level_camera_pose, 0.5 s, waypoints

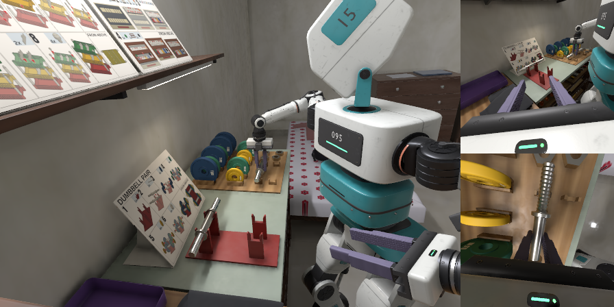R 102 648 1267, 1 100 0, 96 -1 -27, 27. L 201 409 429, -59 31 75, 78 0 62, 64. Base. Camera 695, -4 40 92, 99 10 0
R526662567501600500596499473027 L550602357441531575578500562064 B500500500

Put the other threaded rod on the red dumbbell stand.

R523649543513599497596487475014 L550602357441530575578500562064
